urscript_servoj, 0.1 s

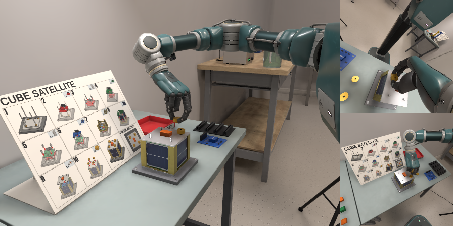R joints 97 42 -100 89 129 -98 -111, 463 -136 153, 2 0 -100, -93 37 -1, 17, tips 15 31 124, 23 63 125, 6 64 125, -10 43 56, -22 42 51. Torso joints 630. Base. Camera 269 620 420, 26 -91 -31, -96 -27 -1
servoj([1.6906, 0.7275, -1.7425, 1.5523, 2.2502, -1.7089, -1.9347])
rq_move(210)
set_thumb([0.015, 0.031, 0.124])
set_index([0.023, 0.063, 0.125])
set_middle([0.006, 0.064, 0.125])
set_ring([-0.010, 0.043, 0.056])
set_little([-0.022, 0.042, 0.051])
set_torso([0.630])
set_base([0.000, 0.000, 0.0000])

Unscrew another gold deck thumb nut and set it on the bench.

servoj([1.6688, 0.9224, -1.7630, 1.7200, 2.2389, -1.6002, -1.8290])
rq_move(251)
set_thumb([0.016, 0.043, 0.121])
set_index([0.022, 0.056, 0.124])
set_middle([0.006, 0.058, 0.123])
set_base([0.000, 0.000, 0.0002])
